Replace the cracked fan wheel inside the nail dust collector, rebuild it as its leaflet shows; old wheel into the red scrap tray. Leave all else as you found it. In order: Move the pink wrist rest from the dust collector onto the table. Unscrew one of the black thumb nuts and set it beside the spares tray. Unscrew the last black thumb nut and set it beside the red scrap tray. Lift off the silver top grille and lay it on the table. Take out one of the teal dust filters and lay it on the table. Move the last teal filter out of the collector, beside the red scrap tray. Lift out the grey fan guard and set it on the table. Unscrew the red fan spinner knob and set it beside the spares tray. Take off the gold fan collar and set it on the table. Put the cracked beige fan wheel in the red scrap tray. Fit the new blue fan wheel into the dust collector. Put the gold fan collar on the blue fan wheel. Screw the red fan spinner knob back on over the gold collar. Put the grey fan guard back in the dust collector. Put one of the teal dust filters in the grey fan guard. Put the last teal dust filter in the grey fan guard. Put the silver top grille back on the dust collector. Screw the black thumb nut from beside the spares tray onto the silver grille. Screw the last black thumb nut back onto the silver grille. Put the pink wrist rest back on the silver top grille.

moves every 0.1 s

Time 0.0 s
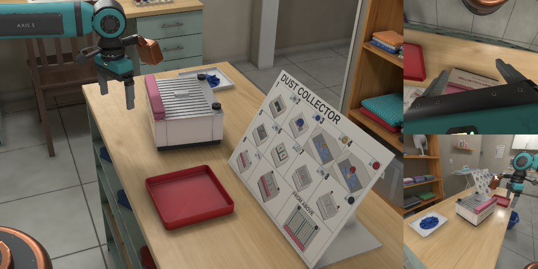C532 R445654534500600500428500570110

R499499500500500500490
R502497502500502500500
R506494507500506500481
R511491511500515499500
R514489515500527499489
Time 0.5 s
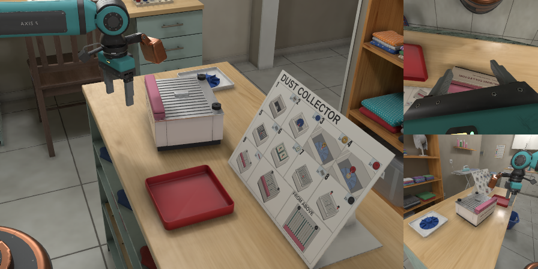C532 R447652536500600500435500576077

R515489516500538500500
R515489517500545500490
R514489516500548500500
R514489515500548499490
R514489515500548500500
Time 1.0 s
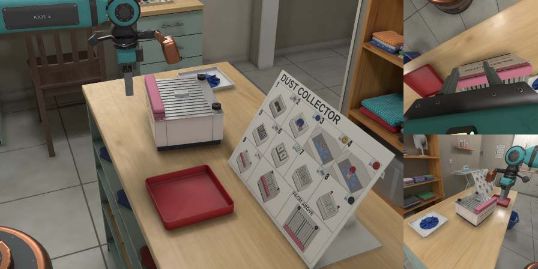C532 R453649542500600500488500599056

R514489515500548500500
R514489515500549500500
R514490515500549500500
R514490514500549499500
R514489514500549499500
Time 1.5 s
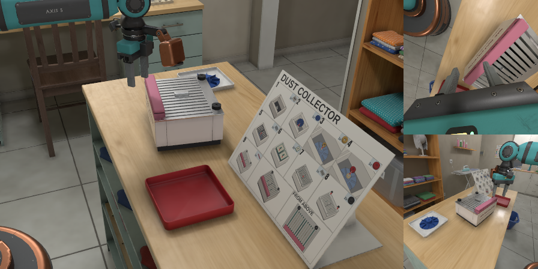C532 R459645548500600500551500586056

R514489514500549500500
R514489515500549500500
R514489516500548500500
R516488518500546500500
R515488517500537500500
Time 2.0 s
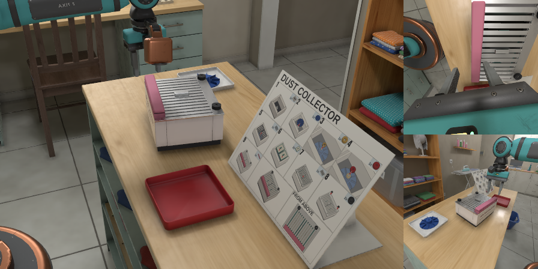C532 R465641554500600500592500539056

R513489515500526500500
R509492510500514500500
R505495506
hold
hold
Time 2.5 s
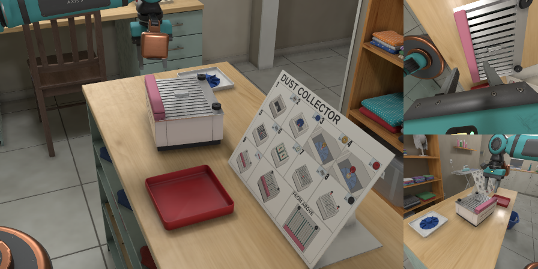C532 R468639557500600500598500522056

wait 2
R498499500
hold
R497498500
hold
R497498500
R497498500
hold
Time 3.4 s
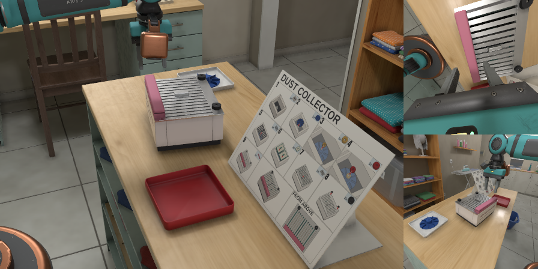C532 R468639557500600500597500522056

hold
hold
R498505501
R497513502
R497526503
R498535502
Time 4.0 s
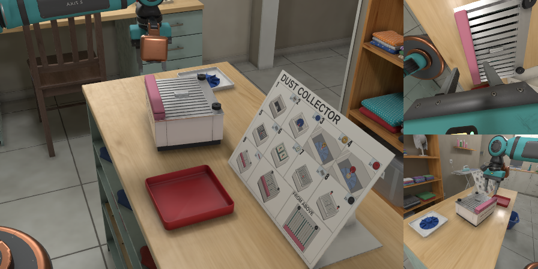C532 R467642558500600500597500522056

R498542501
R499544500
R498540500
R498533500
R498525500
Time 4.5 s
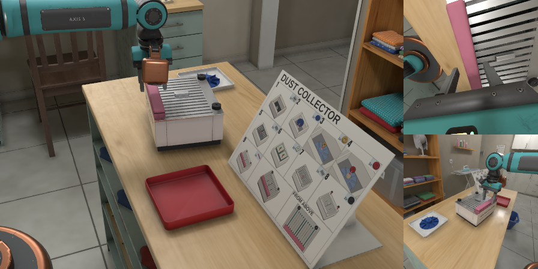C532 R467658558500600500597500522056

R498518500
R499511500
hold
hold
hold
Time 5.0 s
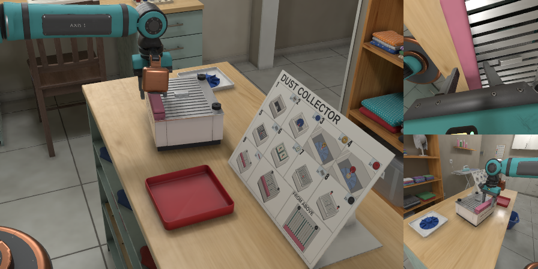C532 R467663558500600500597500522056

R498498500500500500460
R498498500500500500460
R499498500500500500460
R498499500500500500468
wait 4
R498493500
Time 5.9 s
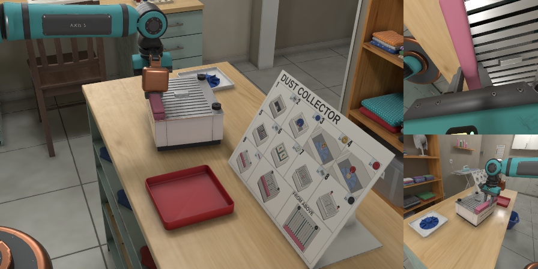C532 R467663558500600500597500522031

R498487499
R498476499
R496470498
R486471493500499500500
R474481486500497500500
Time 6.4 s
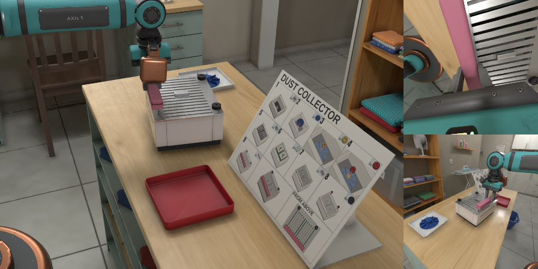C532 R466655557500600500597500523031

R461503478500495500500
R453524473500493500500
R453538473500493500500
R458545476500493500500
R463549479500493500500
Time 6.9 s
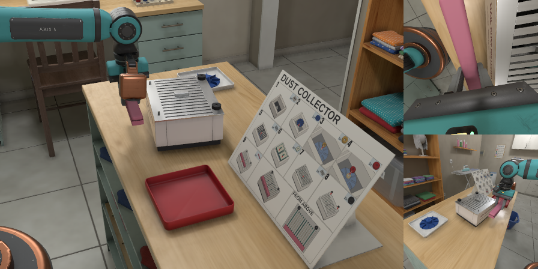C532 R450666547500600500595500531031

R467552482500493500500
R471553484500493500500
R476551487
R484544491500496500500
R490536495
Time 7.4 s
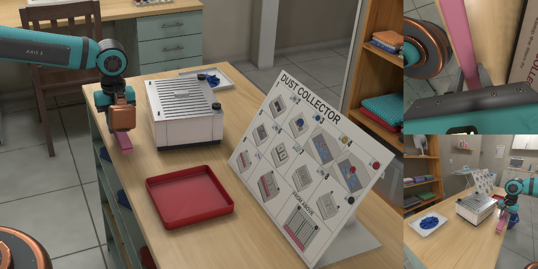C532 R441685542499600500592500538031

R495527497
R497519499
R498511499
hold
R499501500
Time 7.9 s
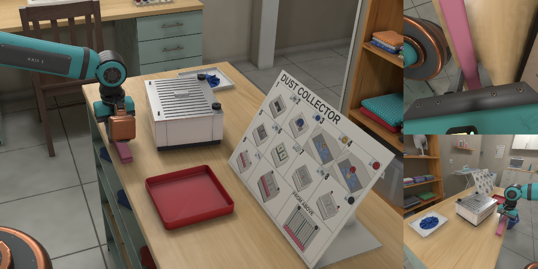C532 R440692542500600500592500539031

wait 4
R500499500
hold
hold
R499499500500500500525
hold
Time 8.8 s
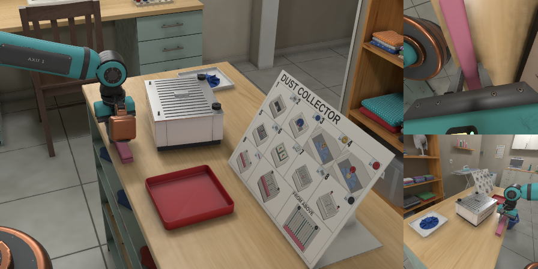C532 R440692542500600500592500539033

hold
hold
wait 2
R499491500
R500481500
R502462502500501499497
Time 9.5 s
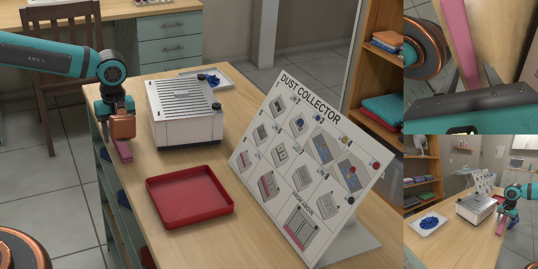C532 R440690542500600500592500539056

R506445505500503499500
R515432512500510500497
R524427519500516500495
R530432524500521500500
R533443527500523500497
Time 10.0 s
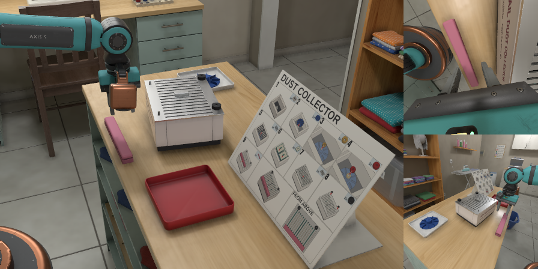C532 R446667546500600500597500526048

R540460532501525500500
R548477539501527500500
R559489547501530500500
R566494553500532500500
R571496556500534500500
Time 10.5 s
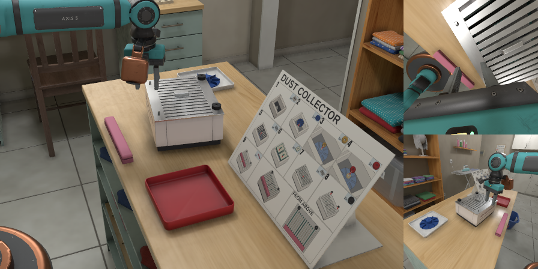C532 R465657561500600500599500490045

R572496558500534500500
R572497558501532500500
R569497555501529500500
R561497549501523500500
R551497541501516500500
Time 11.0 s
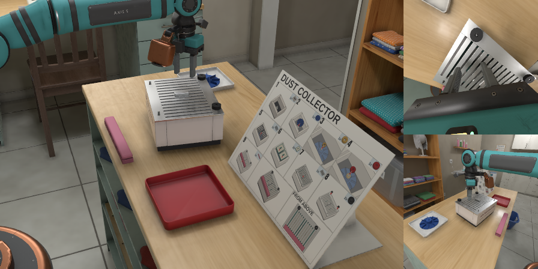C532 R492655583500600500587500451045

R537498531501509499500
R525498522
R513499513500502499500
R506498506
hold
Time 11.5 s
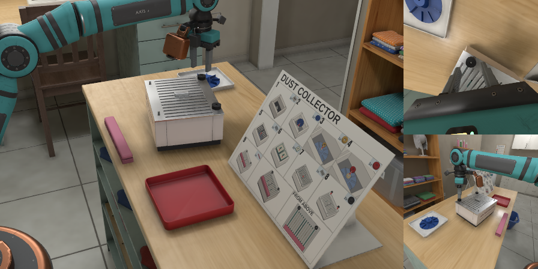C532 R503655591500600500583500444045

hold
hold
hold
R499505500
R499511500
R499518500
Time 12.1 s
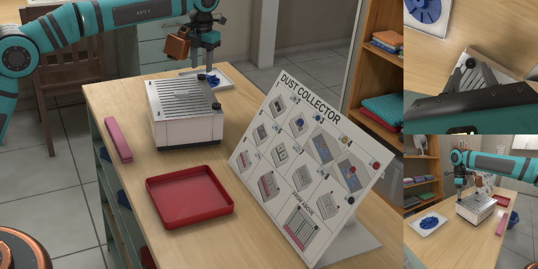C532 R503656592500600500583500444045

R498521500
R498519500
R498516500
hold
hold
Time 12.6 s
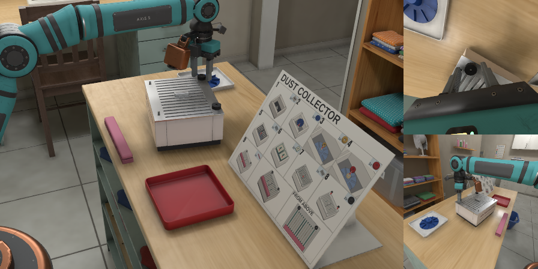C532 R503664592500600500583500444045

hold
hold
R499499500500500500460
R499499500500500500460
R499499500500500500461
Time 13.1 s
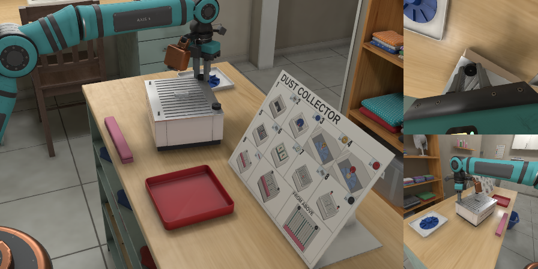C532 R503664592500600500583500444026

hold
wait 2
R499499500500477500500
R499498500500454500500
R499498500500433500500
R499498500500425500500
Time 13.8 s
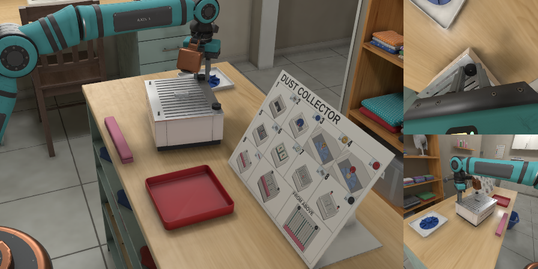C532 R503664592500600500599500486026

R499498500500423500500
R499498500500422500500
R499498500500422500500
R499498500500422500500
R499498500500422500500
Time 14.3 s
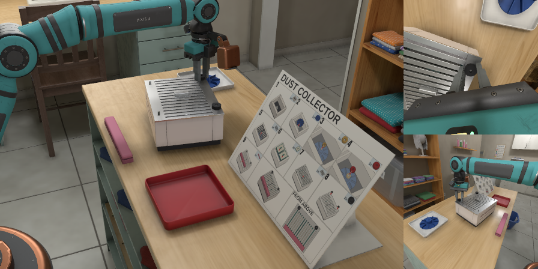C532 R503664592500600500562500578026

R499498500500422500500
R499498500500422500500
R499498500500422500500
R499498500500422500500
R499498500500422500500
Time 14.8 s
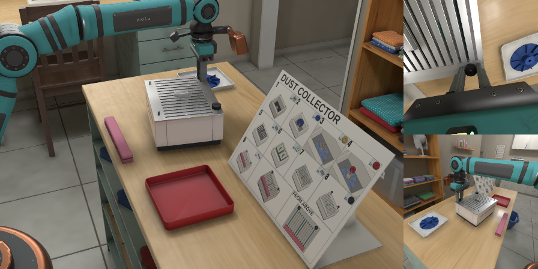C532 R503664592500600500464500593026

R499498500500422500500
R499498500500422500500
R499498500500422500500
R499498500500422500500
R499498500500422500500
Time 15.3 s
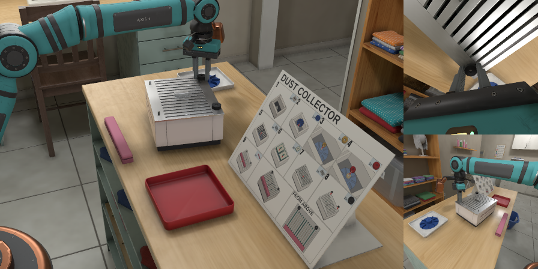C532 R503664592500600500401500516026

R499498500500422500500
R499498500500422500500
R499498500500422500500
R499498500500422500500
R499498500500426500510
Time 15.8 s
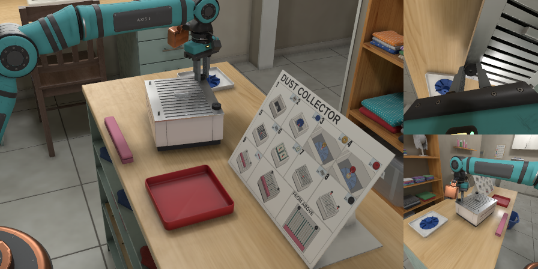C532 R503664592500600500436500423026

R499498500500445500500
R498498500500467500500
hold
R498499500500500500500
R499499500500523500500
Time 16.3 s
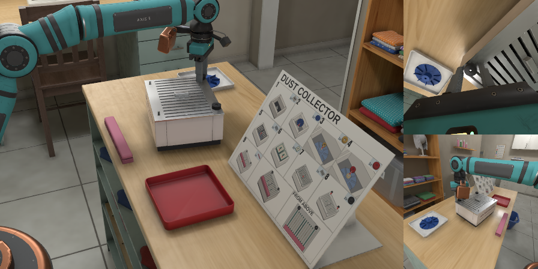C532 R503664592500600500468500405036

R499499500500546500500
R499499500500565500500
R498499500500573500500
R498499500500577500500
R498498500500578500500
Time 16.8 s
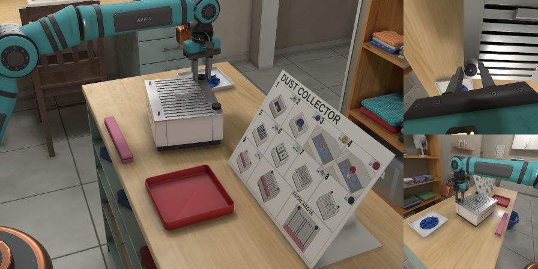C532 R503664592499600500408499462036

R499498500500578499500
R499498500500578499500
R499498500500578499500
R498498500500578500500
R498498500500578500500
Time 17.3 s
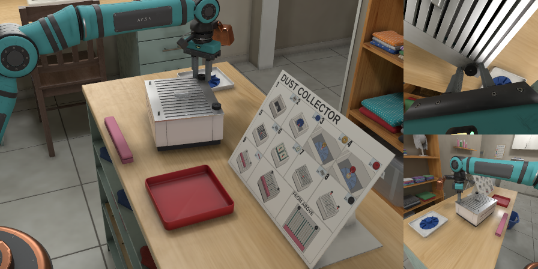C532 R503664592500600500420500560036

R498499500500578500500
R499499500500578499500
R499499500499578499500
R499498500499578500500
R498498500500578500500
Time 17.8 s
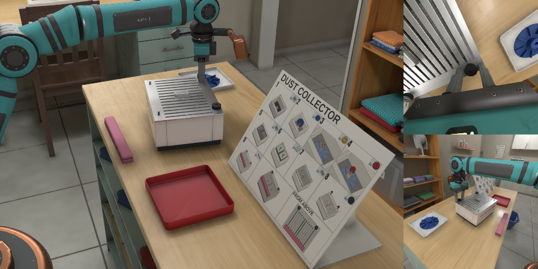C532 R503664592500600500512500599036

R498498500500578500500
R498498500500578500500
R499498500499578500500
R499499500499578500500
R499499500499578500500
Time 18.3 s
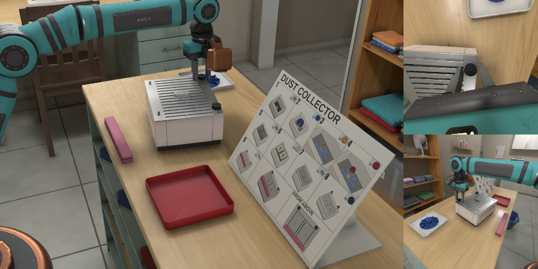C532 R503664592500600500592500540036

R498499500500578500500
R498498500500578500500
R499498500500574500500
R499498500500555500500
hold
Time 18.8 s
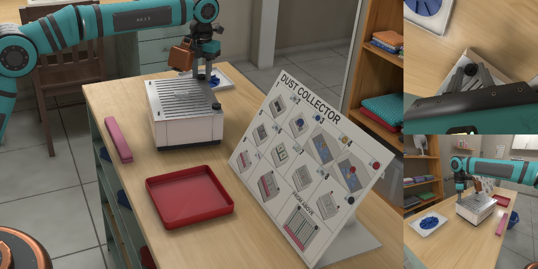C532 R503664592500600500586500450036

hold
hold
hold
hold
R498499500500500500464
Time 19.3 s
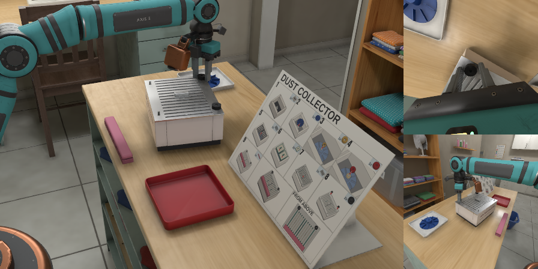C532 R503664592500600500583500444032

hold
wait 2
R499499500500496500500
R499498500500477500500
R499498500500454500500
R499498500500436500500
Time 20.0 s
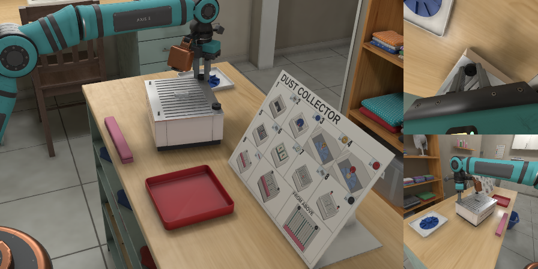C532 R503664592500600500592500460026

R499498500500427500500
R499498500500424500500
R498498500500422500500
R498498500500422500500
R498498500500422500500
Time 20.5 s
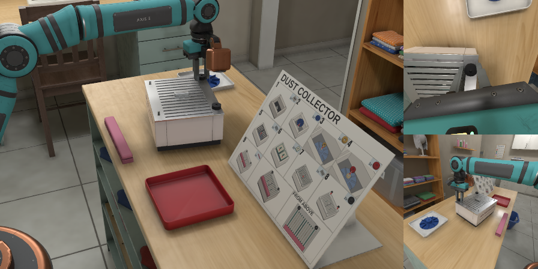C532 R503664592500600500583500555026

R498498500500422500500
R499498500500422500500
R499498500500422500500
R499498500500422500500
R499498500500422500500
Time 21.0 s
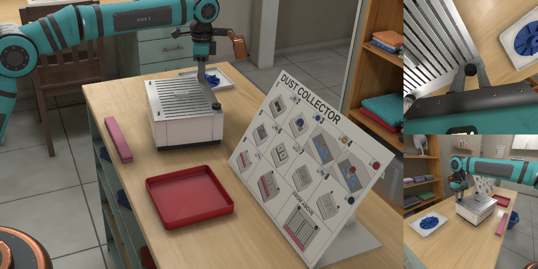C532 R503664592500600500495500600026

R499498500500422500500
R499498500500422500500
R499498500500422500500
R499498500500422500500
R499498500500422500500
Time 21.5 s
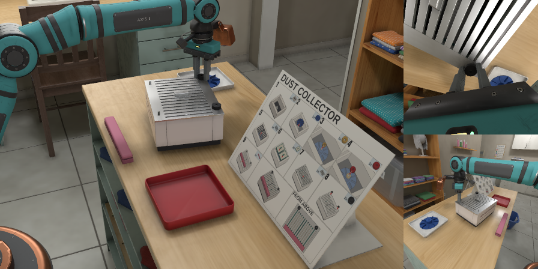C532 R503664592500600500411500546026

R499498500500422500500
R499498500500422500500
R499498500500422500500
R499498500500422500500
R499498500500422500500
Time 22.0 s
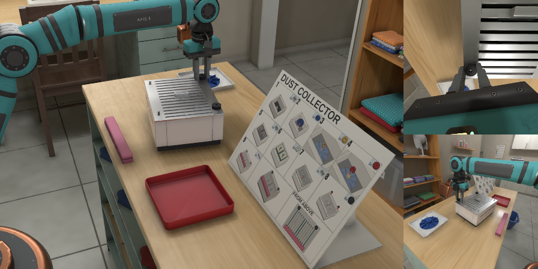C532 R503664592500600500416500447026

R499498500500426500511
R499498500500445500500
R498498500500467500500
hold
R498499500500500500500
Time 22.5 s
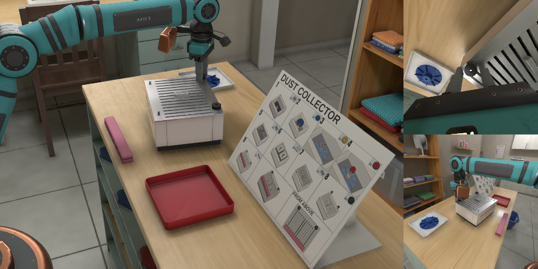C532 R503664592500600500469500405037

R499499500500522500500
R499499500500546500500
R499499500500565500500
R498498500500574500500
R498498500500577500500
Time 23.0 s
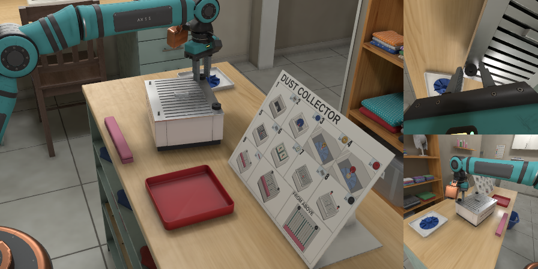C532 R503664592500600500424500435037

R498498500500578500500
R499499500500578499500
R499499500500578499500
R499499500500578499500
R498498500500578499500
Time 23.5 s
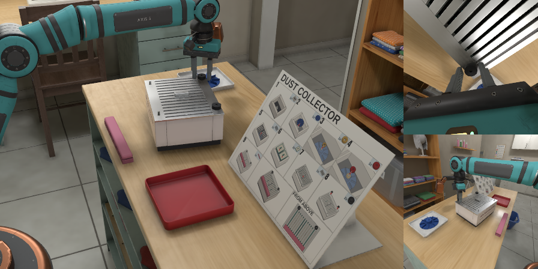C532 R503664592500600500406500533037

R498498500500578500500
R498498500500578500500
R499498500500578500500
R499499500500578499500
R499499500499578499500
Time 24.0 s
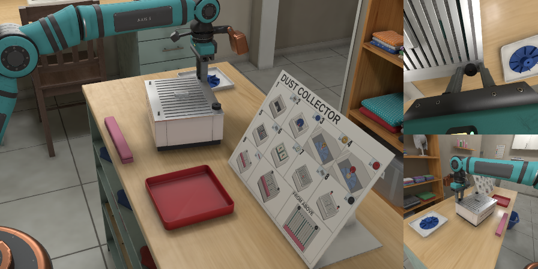C532 R503664592499600500481500598037

R498499500499578500500
R498498500500578500500
R498498500500578500500
R499498500500578500500
R499498500499578500500
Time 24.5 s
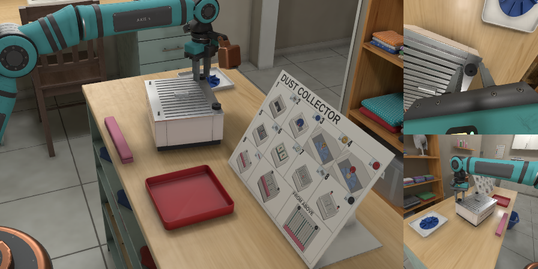C532 R503664592500600501575500566037

R499499500499578500500
R499499500500578500500
R498498500500578500500
R498498500500574500500
R498498500500555501500
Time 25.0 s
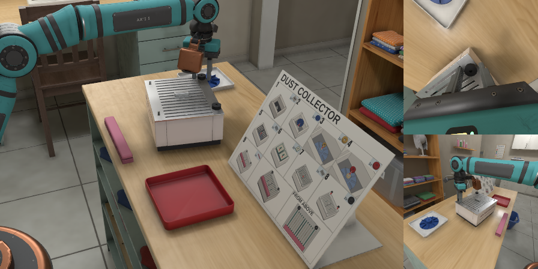C532 R503664592500600500595500469037

hold
hold
R499499500500504500500
hold
hold
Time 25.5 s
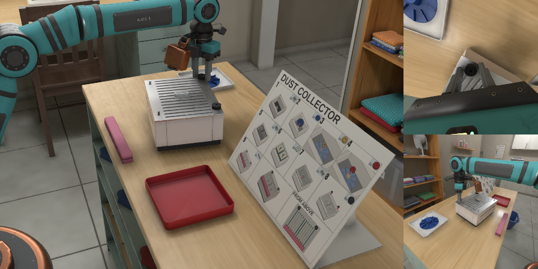C532 R503664592500600500583500444037

hold
R499498500500500500463
hold
hold
hold
R498498500500496500500
